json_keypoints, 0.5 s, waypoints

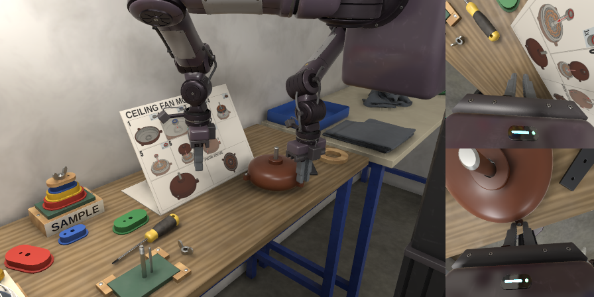R 288 -60 53, 0 0 -100, -26 -97 0, 13. L 453 208 132, 0 -1 -100, 81 -59 1, 13. Base. Camera -215 796 577, 64 -65 -41, -71 -70 1
{"right": {"points": [288.1, -60.5, 172.9, 292.3, -44.3, 52.9, 283.9, -75.9, 52.8]}, "left": {"points": [452.5, 208.7, 252.1, 466.3, 198.3, 132.2, 439.6, 217.7, 132.0]}, "base": [0.0, 0.0, 0.000]}

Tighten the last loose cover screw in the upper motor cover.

{"right": {"points": [289.0, -63.3, 172.5, 284.6, -54.2, 52.5, 292.8, -72.4, 52.5]}, "left": {"points": [452.9, 209.1, 251.9, 466.7, 198.6, 132.0, 439.9, 218.0, 131.8]}, "base": [0.1, -0.1, 0.000]}
